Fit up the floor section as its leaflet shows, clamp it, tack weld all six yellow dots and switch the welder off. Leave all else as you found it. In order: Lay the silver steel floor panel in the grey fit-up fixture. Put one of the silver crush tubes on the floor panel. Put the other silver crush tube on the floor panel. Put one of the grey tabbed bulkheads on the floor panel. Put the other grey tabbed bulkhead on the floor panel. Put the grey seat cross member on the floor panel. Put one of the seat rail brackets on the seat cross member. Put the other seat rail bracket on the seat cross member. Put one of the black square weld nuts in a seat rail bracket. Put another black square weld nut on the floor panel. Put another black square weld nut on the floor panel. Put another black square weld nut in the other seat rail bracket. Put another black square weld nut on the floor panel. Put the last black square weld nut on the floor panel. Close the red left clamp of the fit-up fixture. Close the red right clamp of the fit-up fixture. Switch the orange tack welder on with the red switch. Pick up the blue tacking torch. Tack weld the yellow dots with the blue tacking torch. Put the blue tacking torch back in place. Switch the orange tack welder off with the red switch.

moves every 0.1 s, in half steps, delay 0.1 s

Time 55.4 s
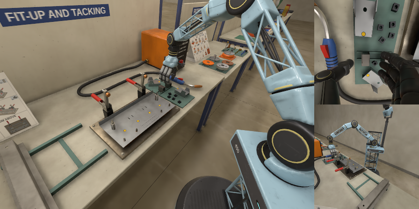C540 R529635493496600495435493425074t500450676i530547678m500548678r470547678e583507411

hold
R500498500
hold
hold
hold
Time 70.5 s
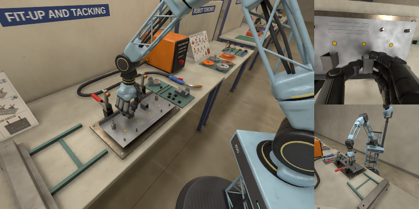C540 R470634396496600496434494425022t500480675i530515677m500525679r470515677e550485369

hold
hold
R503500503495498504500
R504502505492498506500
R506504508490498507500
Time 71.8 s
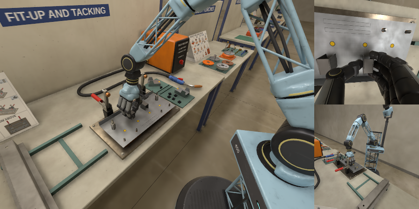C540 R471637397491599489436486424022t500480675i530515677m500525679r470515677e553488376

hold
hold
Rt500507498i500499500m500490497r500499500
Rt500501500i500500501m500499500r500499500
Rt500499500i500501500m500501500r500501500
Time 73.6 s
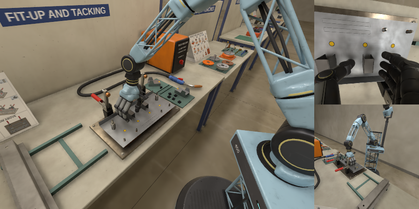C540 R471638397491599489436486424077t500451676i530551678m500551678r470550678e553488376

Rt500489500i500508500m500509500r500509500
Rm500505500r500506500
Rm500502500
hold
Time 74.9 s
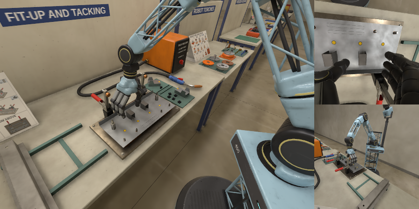C540 R467624390491599489436486424097t500439676i530559678m500559678r470559678e556482368

R436462395500498496500
R430468398500498496500
R425474400
R415484402501500497500
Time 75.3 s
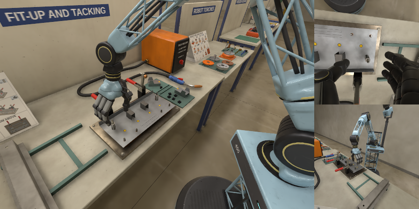C540 R453617370494599489437488423097t500439676i530559678m500559678r470559678e548481358

R410492407503500497500
R407496410e432534469
R404500412503498497500e432540469
R404500413504500498500
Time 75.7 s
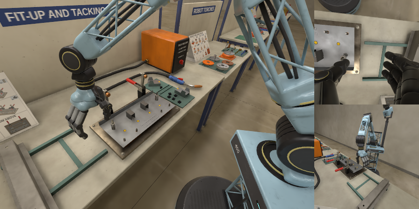C540 R434616351497600491437491423097t500439676i530559678m500559678r470559678e535487351

R404502412504500498500
R404502412504500498500
R403506416504500500500
R401514420506502499500
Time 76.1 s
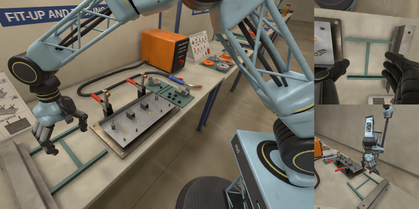C540 R415616334499600493436494423097t500439676i530559678m500559678r470559678e520498341

R399526425506502499500
R396540435504502500500
R402550447505502502500
R408554456505502502500
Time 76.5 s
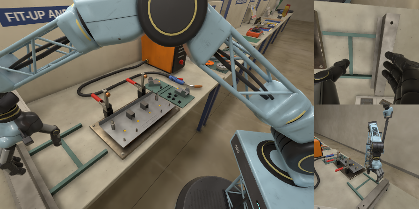C540 R395623320501600497435498424097t500439676i530559678m500559678r470559678e503517331

R414554460505500502500
R424550468
R445536479503500503500
R466522489
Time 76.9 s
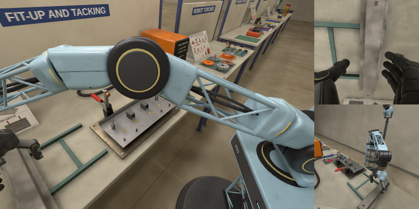C540 R380633313501600499435500424097t500439676i530559678m500559678r470559678e492539322

R484510494
hold
hold
hold
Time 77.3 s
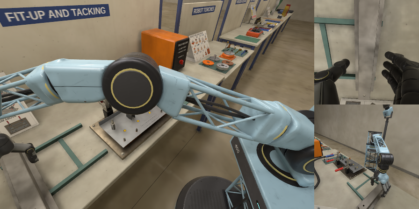C540 R378634312500600500435500424097t500439676i530559678m500559678r470559678e491542321

hold
R499520503t500501500i500499500r500499500
R497540503500502500500t500504500i500495500m500496500r500495500
R497556503t500508500i500492500m500493500r500492500
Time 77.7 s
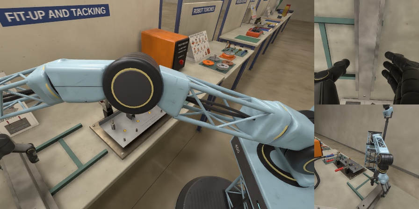C540 R377638313500600500434500425096t500440676i530558678m500559678r470558678e490544321

R496550502t500510500i500490500m500490500r500490500
R501534502t500509500i500489500m500489500r500489500
R501520502t500507500i500489500m500489500r500489500
Rt500507500i500488500m500489500r500489500
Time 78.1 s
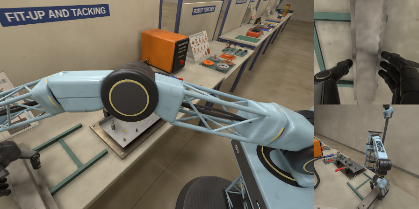C540 R377646313500600500434500425073t500450676i530545678m500546678r470545678e489548321

R500502500t500509500i500488500m500489500r500488500
Rt500511500i500488500m500488500r500488500
Rt500512500i500489500m500488500r500488500
Rt500512500i500501500m500488500r500501500
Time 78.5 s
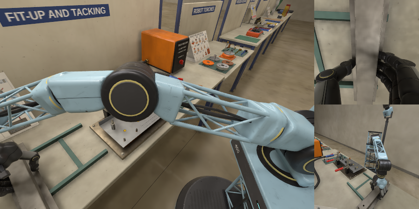C540 R377646313500600500434500425050t500460676i530533678m500533679r470533679e489548321

Rt500505500i500499500m500498500r500499500
Rt500510497i500494498m500495498r500493498
Rt500519494i500487497m500488496r500486497
Rt500526491i500483496m500483495r500483496
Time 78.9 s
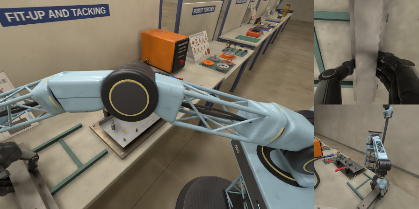C540 R377646313500600500434500425046t500463676i530532678m500532679r470532678e489548321

Rr500484496
R501496502i500485496
R501480502
R503462501
R522440501500504500500
R547428503500510500500
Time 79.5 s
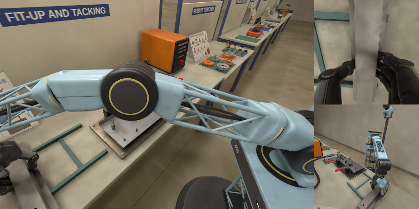C540 R377643313500600500434500425046t500463676i530532678m500532679r470532678e490543321

R574424504500516500500e550376539
R588432505500520500500e560378550
R598440504500522500500e565380543
R603442504499524498500
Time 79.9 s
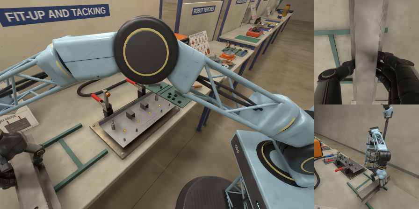C540 R392631314499600500426500433046t500463676i530532678m500532679r470532678e502518329

R606440501499524498500
R608438506499524498500
R609444515499526498500
R610448525499530498500
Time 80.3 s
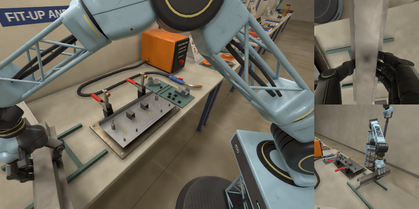C540 R413621315499600500416499446046t500463676i530532678m500532679r470532678e518496331

R608458540499534498500
R605466554499536498500
R600478567498538496500
R593486577498538496500
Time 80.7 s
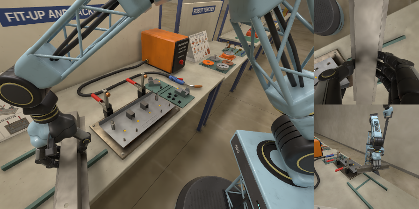C540 R435614323498600500405499468046t500463676i530532678m500532679r470532678e535481332

R589492581499540498500
R590492583501540497500
R591492582501540497500
R589492581499538498500
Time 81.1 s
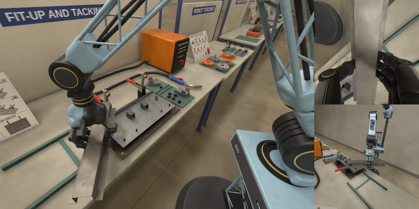C540 R453614340499600500400499495046t500463676i530532678m500532679r470532678e547474334

R588492583499538498500
R586492584500538500500
R578496590501540497500
R568500599501540497500
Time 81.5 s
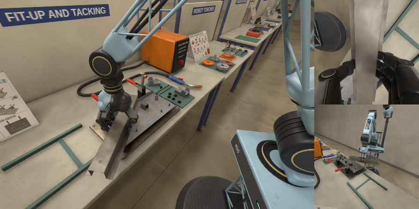C540 R471614356499600500402499522046t500463676i530532678m500532679r470532678e557469337

R548504608501536497500
R531510613500534500500
R513512617500532500500
R500516618500530500500e477528556
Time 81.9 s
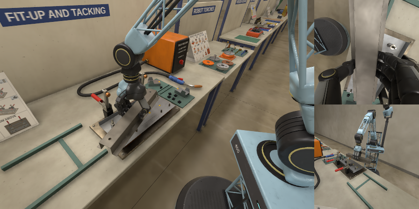C540 R480616378500600500411500546046t500463676i530532678m500532679r470532678e557471344

R496514614502526499500
R496514605502524499500
R496508583502520499500
R496504559501514502500
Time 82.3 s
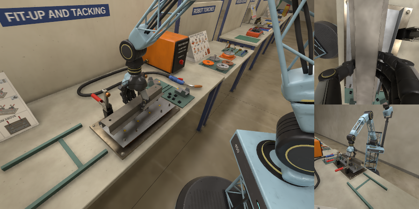C540 R479621401500600500422501562046t500463676i530532678m500532679r470532678e552477354

R498498534501506502500
R501494513
hold
hold
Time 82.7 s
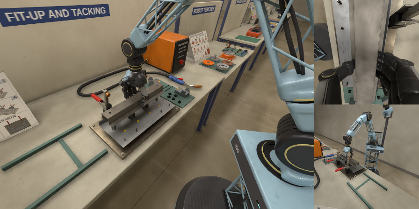C540 R478622407500600500424500565046t500463676i530532678m500532679r470532678e551478356

hold
R500494500
R501504502500502500500
R502514505
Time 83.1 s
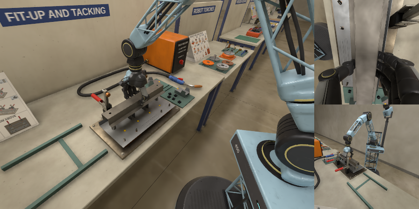C540 R478622407500600500425500566046t500463676i530532678m500532679r470532678e551479356

R504528505
R501534502
R502536499
R499530498
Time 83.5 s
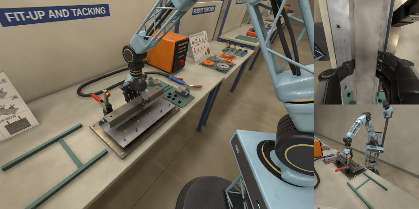C540 R479630408500600500425500566046t500463676i530532678m500532679r470532678e547482359

R502522499
R500514500
R500512500501500502500
R502514499
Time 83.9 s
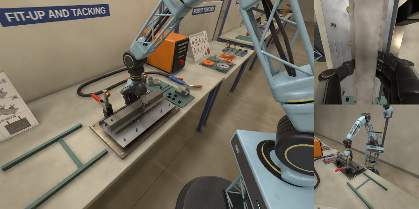C540 R479635408500600500425500566046t500463676i530532678m500532679r470532678e545484361

R502514499
R500512500
R499506498
R501502497
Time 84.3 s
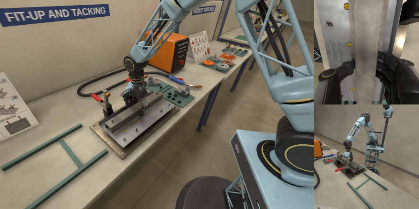C540 R479639408499600500425499566046t500463676i530532678m500532679r470532678e543486362

hold
hold
R500494500
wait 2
R502500499t500513497i500493498m500492498r500492498
Rt500501500i500499500m500499500r500499500
Rt500499500i500501500m500501500r500501500
hold
Rt500499500i500501500m500501500r500501500
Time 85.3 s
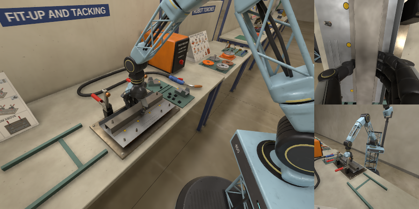C540 R479640408499600500425499566051t500460676i530534678m500534679r470535679e543486362

R500500500i500501500r500501500
Rt500495500i500505500m500505500r500505500
Rt500491499i500510499m500510499r500510499
Rm500510499
Rt500496500i500506500
Rt500500501m500502500r500502500
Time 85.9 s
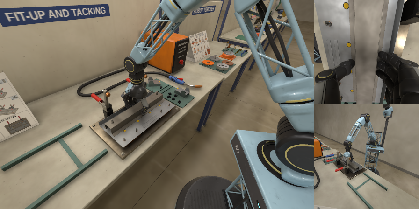C540 R479640408499600500425499566067t500453676i530543678m500543678r470543678e543486362

Rt500501500
R500498500t500501500
R500496500
R500488500
R500476500
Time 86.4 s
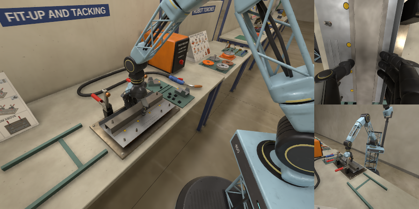C540 R479639408499600500425499566068t500453676i530544678m500544678r470545678e543486362

R500460500
R501444502
R501442502
R502452504
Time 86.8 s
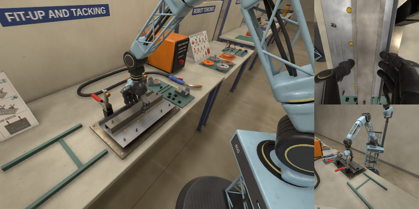C540 R479631408499600500425499566068t500453676i530544678m500544678r470545678e548481359

R499472503
R499488503
hold
hold
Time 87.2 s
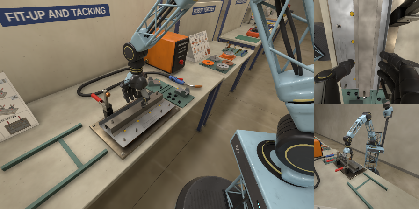C540 R479625408499600500425499566068t500453676i530544678m500544678r470545678e549480358

R501482502t500498500i500502500m500502500r500502500
R501462506499502498500t500495500i500505500m500505500r500505500
R502430514499504498500t500491500i500509500m500509500r500508500
R505410520499504498500t500489500i500511500m500510500r500510500
